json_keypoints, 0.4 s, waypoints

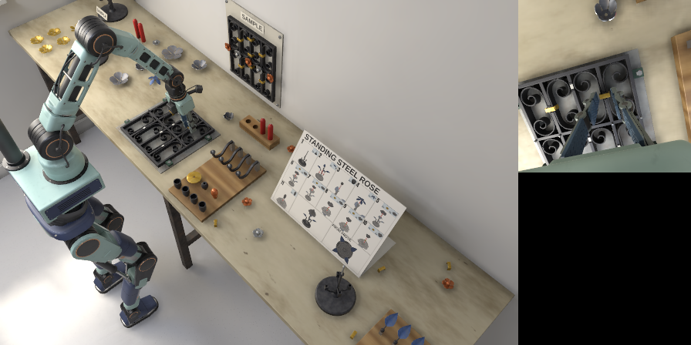R 516 -19 42, 13 0 -99, -1 -100 0, 30. Base. Camera -162 -1185 1468, 40 45 -80, 74 -67 0
{"arm": {"points": [500.7, -18.8, 160.8, 516.5, 5.6, 41.7, 516.2, -44.1, 41.9]}, "base": [0.0, 0.0, 0.000]}

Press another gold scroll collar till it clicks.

{"arm": {"points": [501.5, -19.5, 168.9, 516.5, -3.1, 49.8, 516.3, -35.4, 49.7]}, "base": [0.0, -0.2, 0.000]}
